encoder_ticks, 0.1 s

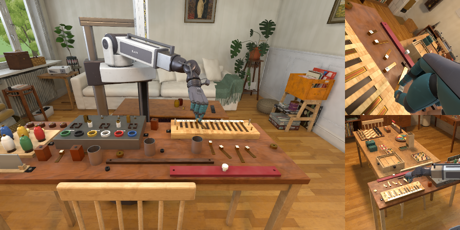R joints -32 82 66 -37 -53 47, 653 274 89, 9 -15 -99, 100 -3 9, 0, tips 15 40 121, 15 65 123, 7 32 71, -8 29 65, -17 31 56. Torso joints 706. Base. Camera 1240 -68 426, -84 31 -44, 34 94 2
1679,2976,66,1628,1446,2583,0,15,40,121,15,65,123,7,32,71,-8,29,65,-17,31,56,706,0,0,2048

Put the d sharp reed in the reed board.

1603,2983,114,1574,1340,2718,0,16,53,116,18,51,120,7,32,71,-8,29,64,-16,31,57,706,0,0,2048
